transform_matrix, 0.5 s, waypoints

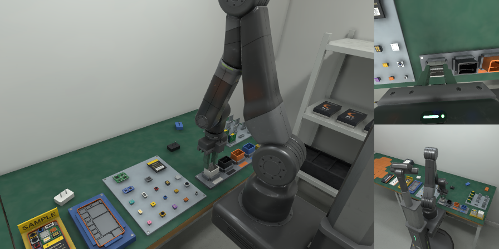R 315 -19 67, 0 -1 -100, 0 -100 1, 32. Base. Camera -154 569 643, 63 -61 -48, -66 -74 6
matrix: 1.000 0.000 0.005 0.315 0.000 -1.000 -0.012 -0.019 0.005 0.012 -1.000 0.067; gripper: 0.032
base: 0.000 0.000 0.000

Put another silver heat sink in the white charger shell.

matrix: 1.000 -0.001 0.005 0.314 -0.001 -1.000 -0.012 -0.019 0.005 0.012 -1.000 0.069; gripper: 0.044
